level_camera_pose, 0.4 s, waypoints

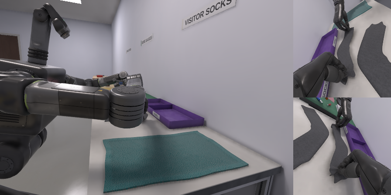R -44 242 791, 0 100 3, 23 -3 97, 0, tips 14 39 126, 20 50 125, 5 50 126, -13 47 122, -28 49 109. L -111 238 1052, 2 100 -2, -67 3 74, 0, tips 15 -37 125, 21 -50 126, 4 -48 126, -12 -47 122, -27 -49 109. Base. Camera 1109, 1 18 98, 100 -4 0
R489561448500600503523497597000t500500500i500500500m500500500r500500500l500500500 L472559513502600498433503574000t500500500i500500500m500500500r500500500l500500500 B500500500

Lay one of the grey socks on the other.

R476552452500600503520497598000t502525491i499490496m500492496l500501500 L456552516502600497430503572000t502481492i499510496m501506497
